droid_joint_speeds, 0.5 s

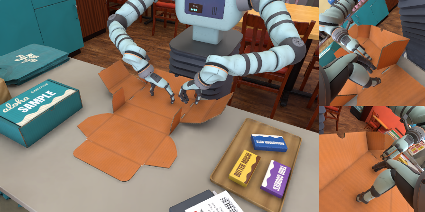R joints 62 32 -58 79 112 -72 -23, 478 -5 814, -11 3 -99, -1 100 3, 81, tips 14 -6 103, 18 89 104, 4 90 105. L joints 59 46 -53 87 121 -85 -21, 479 124 841, -15 8 -99, 0 100 8, 24, tips 13 -21 104, 17 -58 105, 3 -57 105. Torso joints 232. Base. Camera 1192 371 1373, -70 -38 -60, -48 87 1

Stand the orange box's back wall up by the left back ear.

[0.00, 0.00, 0.00, 0.00, 0.00, 0.00, 0.00, 0.01, 0.000, 0.000, 0.000, 0.000, 0.000, 0.000, -0.001, -0.001, -0.002, 0.14, -0.19, 0.19, -0.48, -0.23, 0.13, -0.52, 0.62, 0.000, 0.000, 0.000, 0.000, 0.000, 0.000, 0.000, 0.000, 0.000, 0.000, 0.000, 0.000, 0.000]
